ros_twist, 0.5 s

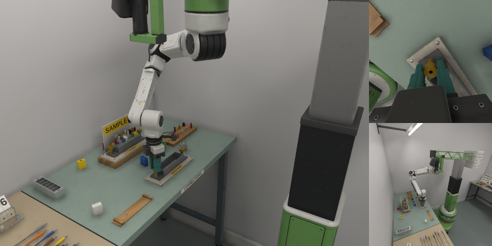R 541 34 865, 0 0 -100, 89 -45 0, 24. Base. Camera -170 939 1614, 48 -77 -43, -85 -53 -1

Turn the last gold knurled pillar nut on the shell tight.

twist: {linear: {x: 0.000, y: 0.000, z: -0.001}, angular: {x: 0.00, y: 0.00, z: -1.62}}
gripper: {position: 0.020}
cmd_vel: {linear: {x: 0.000, y: 0.000}, angular: {z: 0.000}}
